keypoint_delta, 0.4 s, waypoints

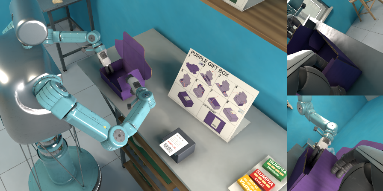R -84 1197 1151, -24 80 55, -31 -60 74, 45, tips 15 16 125, 21 75 125, 4 77 125. L -222 1264 1344, 16 98 9, -53 1 85, 2, tips 16 -37 124, 22 -55 125, 3 -54 124. Base. Camera 2091, -1 74 67, 100 1 0

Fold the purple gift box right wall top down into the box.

R487508522533508491501514489t500500500i501505501m500500500 L499504500502500495498500503t503462479i497524487m502516490 B500500500
